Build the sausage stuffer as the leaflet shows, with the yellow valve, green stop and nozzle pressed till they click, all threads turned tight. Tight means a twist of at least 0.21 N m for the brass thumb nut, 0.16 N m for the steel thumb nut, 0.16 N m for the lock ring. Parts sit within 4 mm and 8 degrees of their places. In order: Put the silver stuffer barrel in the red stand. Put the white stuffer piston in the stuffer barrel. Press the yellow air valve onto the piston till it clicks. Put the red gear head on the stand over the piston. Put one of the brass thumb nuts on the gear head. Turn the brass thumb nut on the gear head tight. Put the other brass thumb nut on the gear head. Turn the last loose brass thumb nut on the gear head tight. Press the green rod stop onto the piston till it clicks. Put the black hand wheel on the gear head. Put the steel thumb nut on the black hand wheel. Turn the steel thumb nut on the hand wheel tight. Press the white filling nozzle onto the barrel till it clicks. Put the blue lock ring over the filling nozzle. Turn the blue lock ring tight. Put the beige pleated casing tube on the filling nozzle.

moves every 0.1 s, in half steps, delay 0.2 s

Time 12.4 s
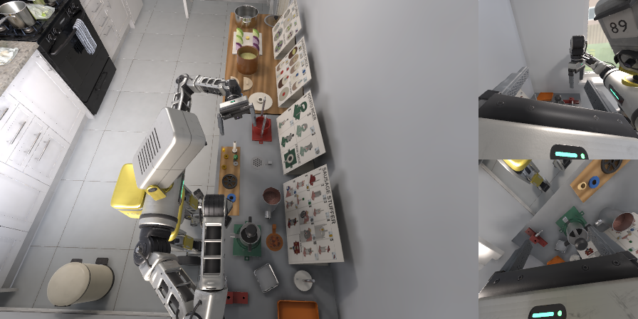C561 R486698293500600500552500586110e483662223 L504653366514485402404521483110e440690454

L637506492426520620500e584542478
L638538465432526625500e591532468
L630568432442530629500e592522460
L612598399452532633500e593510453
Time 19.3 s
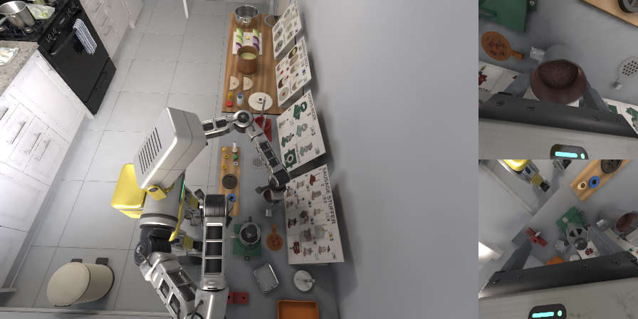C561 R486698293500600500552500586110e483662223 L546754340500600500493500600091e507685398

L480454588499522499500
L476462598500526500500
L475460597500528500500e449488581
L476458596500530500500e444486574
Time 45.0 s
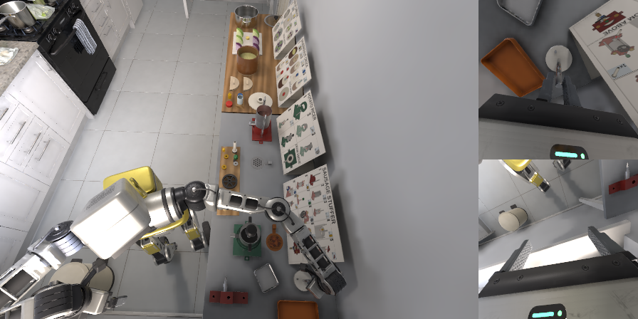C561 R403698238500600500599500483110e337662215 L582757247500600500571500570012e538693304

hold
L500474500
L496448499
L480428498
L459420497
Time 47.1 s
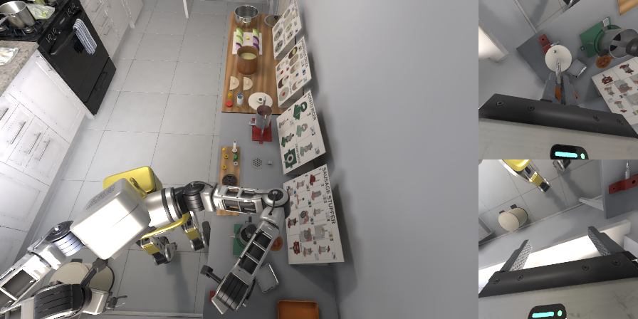C561 R403698238500600500599500483110e337662215 L496703243501600500571500570011e533670303

L470490497
hold
hold
hold
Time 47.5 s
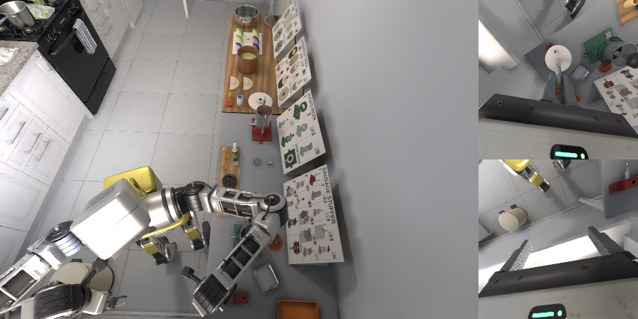C561 R403698238500600500599500483110e337662215 L486700242500600500571500570011e530665296

B499500501
B495500504
B487500510
B478500517
B468499524
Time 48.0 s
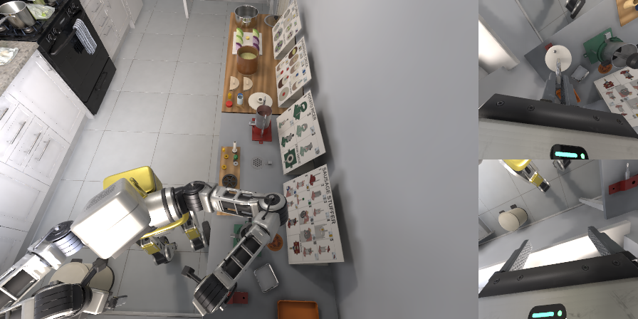C561 R403698238500600500599500484110e337662215 L486701243500600500571500570011e530665298

L499496504 B460499530
L499496504 B453498536
B447498541
L500498503 B441498545
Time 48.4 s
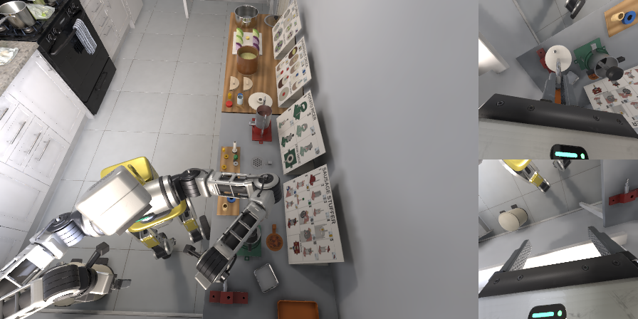C561 R403698250500600500600500491110e339662223 L486701260500600500566500575011e525665318

R500500503 B437498548
B434497551
B432496552
B431496552
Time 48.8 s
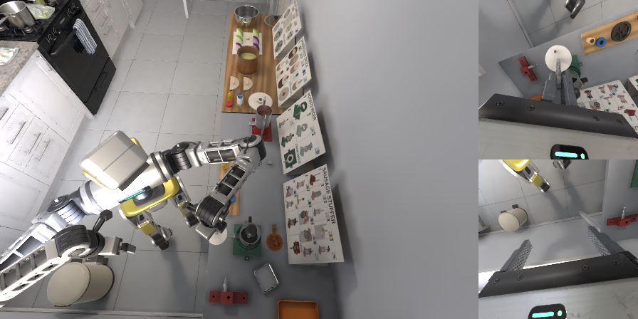C561 R400698277500600500600500506110e341662241 L481700300500600500554500584011e508665368

B432497552
B434497551
B438497548
B442497544
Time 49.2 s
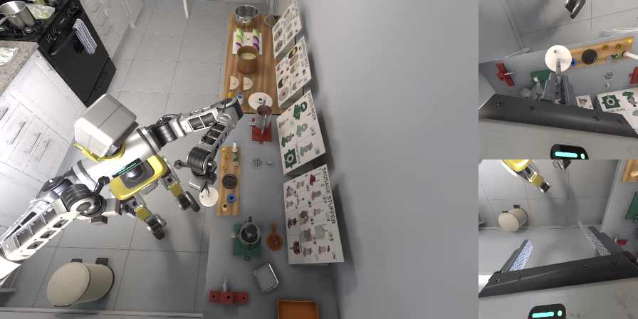C561 R394698300500600500598500520110e340662255 L470700334500600500541500591011e491665400

R500500497 B448498540
B454499535
B462499530
B470499523
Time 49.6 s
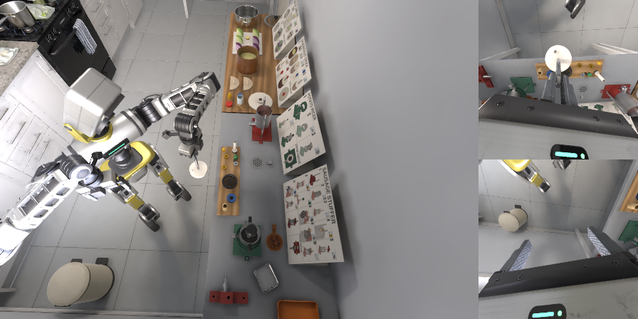C561 R383698324500600500594500535110e337662272 L453700369500600500527500596011e462665440

B479500516
R500500497 L501500496 B488500509
B498500506
B508500510
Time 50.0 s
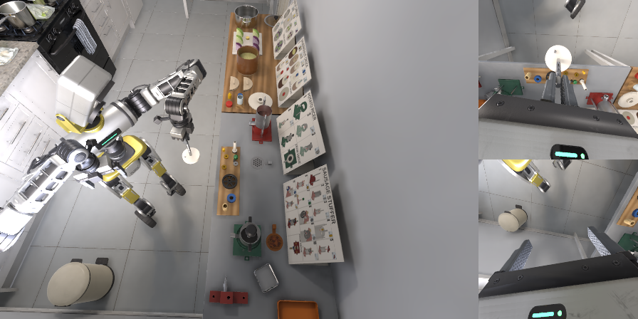C561 R378698333500600500592500540110e336662277 L445700382500600500521500598011e452665451

B518501522
R504502498 B528501536
B537502549
L503500500 B544502559
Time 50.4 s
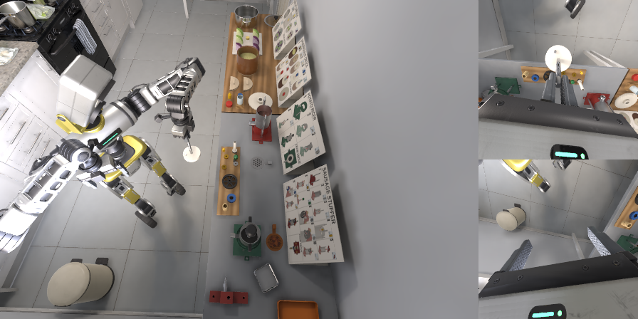C561 R382698332501600500590499544110e342662275 L448700384500600500518500598011e452665454

B550503566
R501500501 B554503571
B556504574
L500498503 B556504574
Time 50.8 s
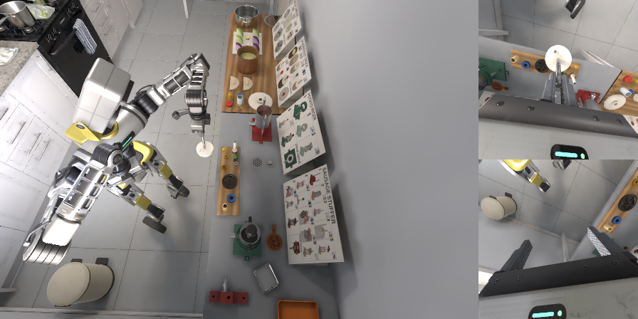C561 R409698330500600500581500558110e379662267 L465700392500600500501500600011e457665462

B554504571
L499498501 B549503565
B543503557
B536502548
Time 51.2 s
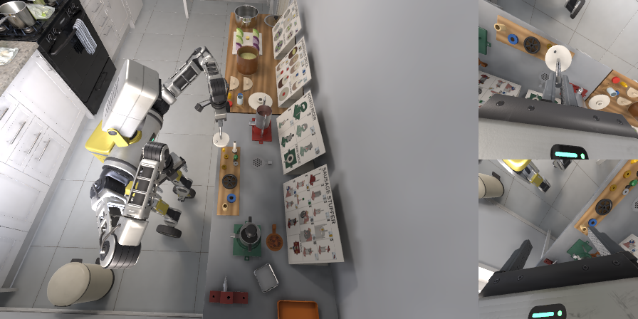C561 R443698334500600500566500575110e428662266 L484700408500600500478500598011e460665474

B528501537
L499498499 B518500524
hold
R494498497 L497496497
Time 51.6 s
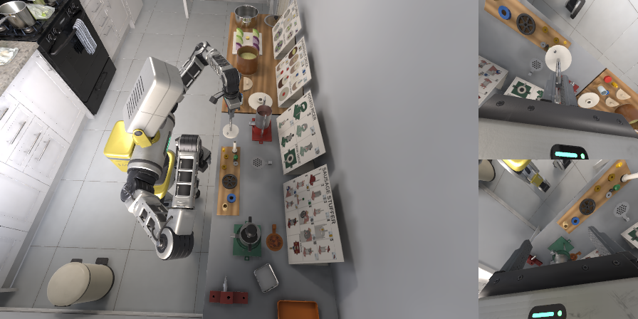C561 R465698342500600500554500584110e460662272 L494701420500600500464500593011e461665482

hold
hold
hold
hold
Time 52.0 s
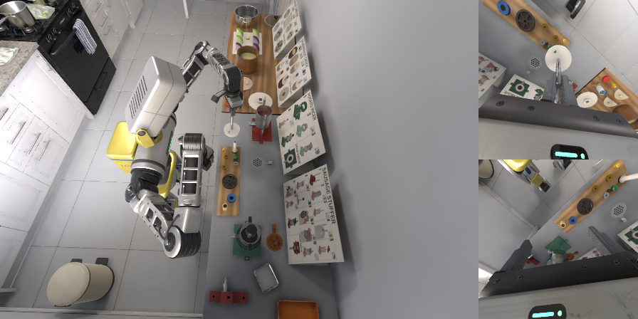C561 R467698342500600500553500585110e463662273 L495700421500600500462500593011e461665482

hold
L527500512500508500500
L557502527500518500500
L582504539500532500500
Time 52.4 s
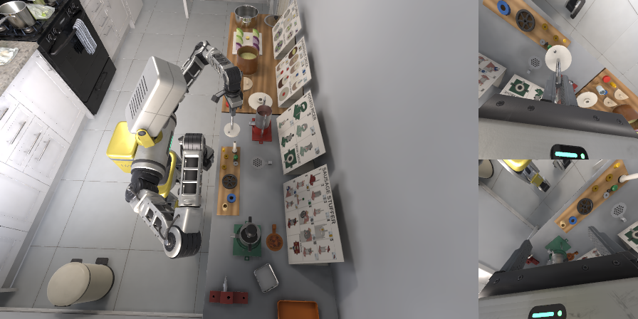C561 R467698342500600500553500585110e463662273 L496700422500600500463500593011e462665482

L592504548500544500500
L583504561500548500500
L567504572501550499500e503512503
L541504582500550497500e488510516
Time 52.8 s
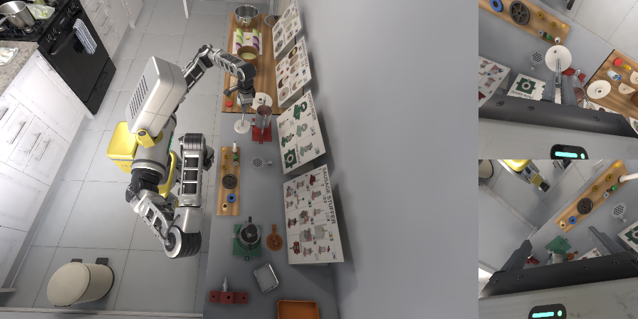C561 R467698342500600500553500585110e463662273 L511701429500600500484500599011e465668481

L520504590500550497500
L503502596500550500500
L497504593500546500500
L514506576500538500500
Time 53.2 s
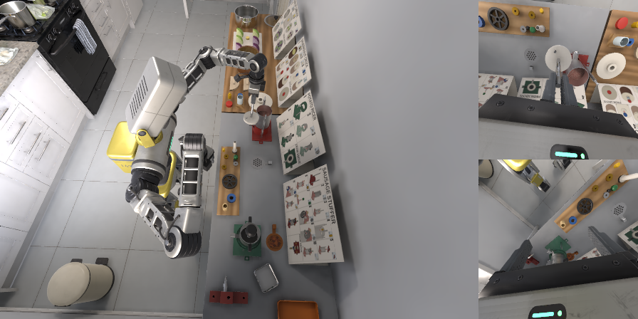C561 R467698342500600500553500585110e463662273 L521702446500600499522500598011e464671484

L538508555501530499500
L565510531501522499500
L578510510500514500500
L571508501500508500500e549486448
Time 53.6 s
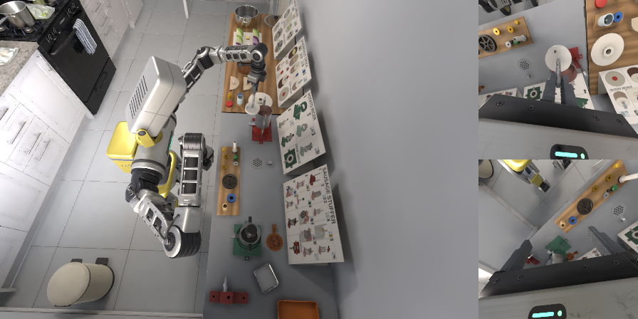C561 R467698343500600500553500585110e463662273 L525704464500600499549501587011e461675487

L554506498
L530500498
hold
L501498499
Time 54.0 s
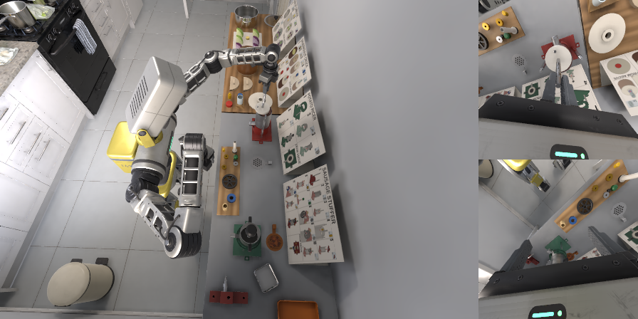C561 R467698342500600500553500585110e463662273 L539706465500600499555501583011e471673477

hold
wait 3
L500498497
hold
hold
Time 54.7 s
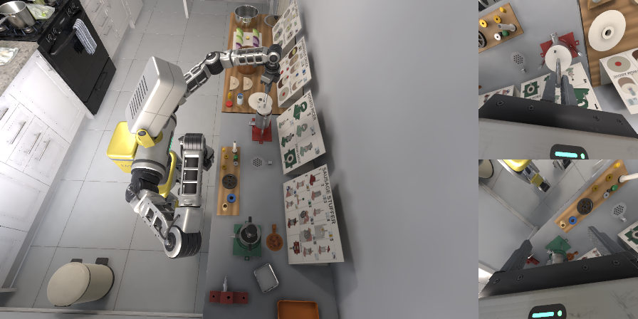C561 R467698342500600500553500585110e463662273 L541706465500600499555501583011e472673476

L500498500
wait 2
L500500500
L503504500501500501500
L504508501
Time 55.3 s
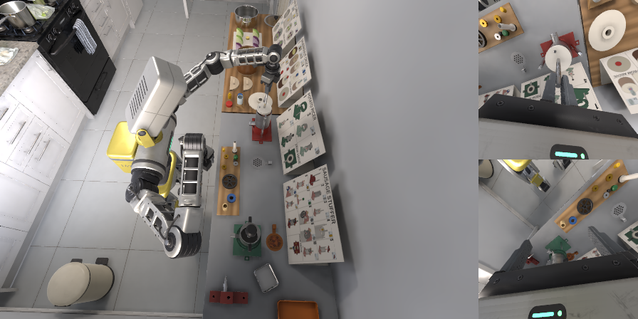C561 R467698342500600500553500585110e463662273 L541706465500600499555501583011e472673475

L504510501
L503510500501502499500
L503508500
L501508501
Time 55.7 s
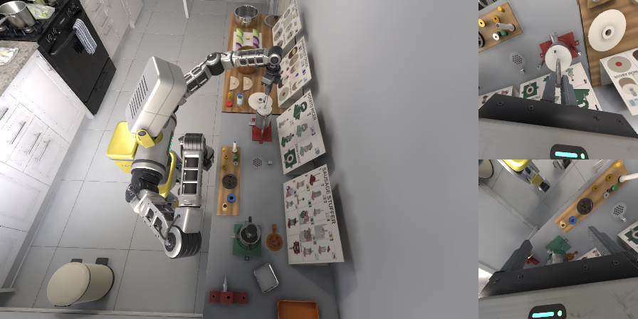C561 R467698342500600500553500585110e463662273 L542708465499600500555500583011e473673475

L500510500
L500510500
L500510500
L500510500
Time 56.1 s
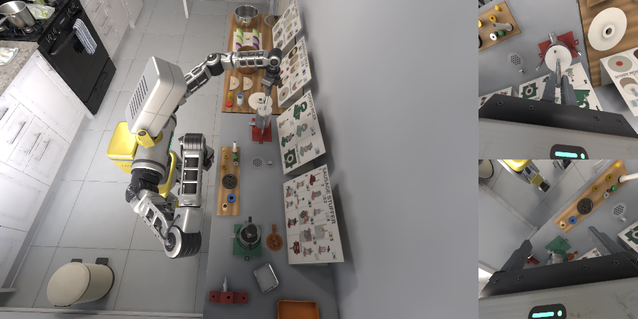C561 R467698342500600500553500585110e463662273 L542711465500600500556500583011e473675476

L500510500501500501500
L500508500
L500508500500500500500
L500510500
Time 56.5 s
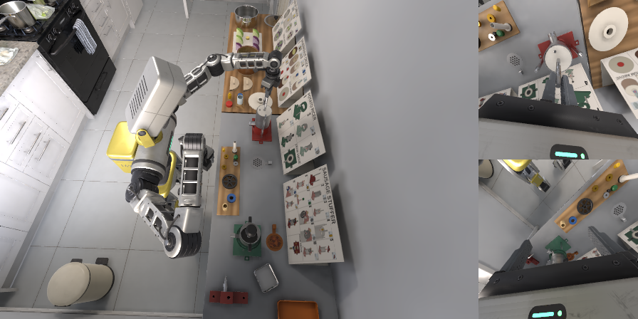C561 R467698342500600500553500585110e463662273 L542714465499600501556500583011e473676476

L499510501
L500510500
L500510500
L499510499
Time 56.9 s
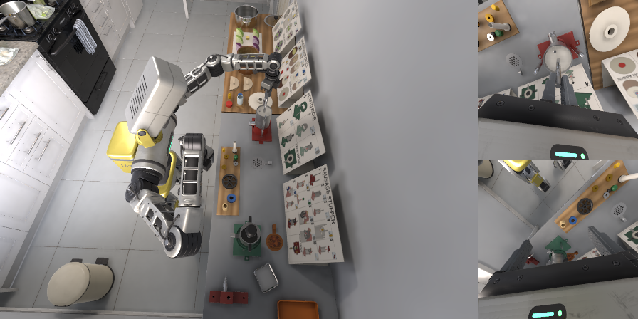C561 R467698342500600500553500585110e463662273 L542716465499600500556500583011e473677477

L499510499
L500508500
L500508500
L500510500
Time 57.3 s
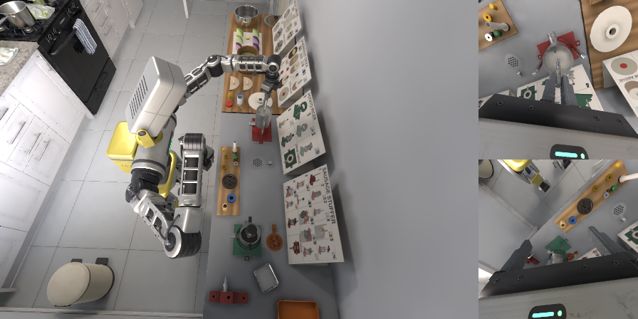C561 R467698342500600500553500585110e463662273 L542719465500600501556500583011e473678477

L500510500
L500510500
L500510500
L500508500
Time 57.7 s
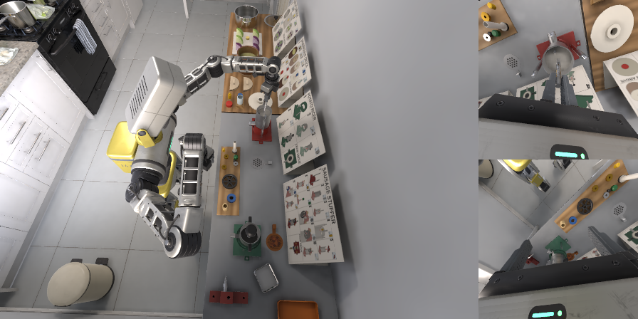C561 R467698342500600500553500585110e463662273 L542721465500600501556500583011e472679478

hold
L500506500
hold
hold
L500500500
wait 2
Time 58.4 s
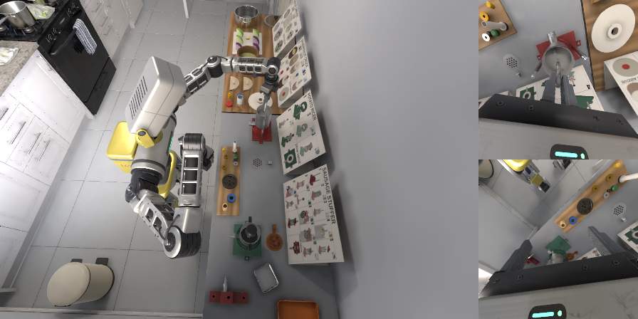C561 R467698342500600500553500585110e463662273 L542722465500600500556500583011e472680478

hold
L500498500
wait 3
L500500500500500500519
hold
hold
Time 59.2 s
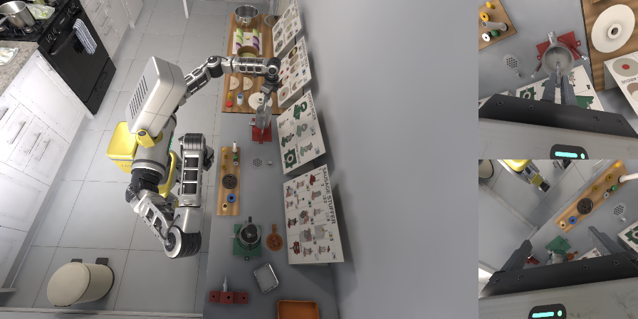C561 R467698342500600500553500585110e463662273 L542722465500600500556500583011e472680478

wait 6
L499500501
hold
hold
L500498500
L500480500
L499460499
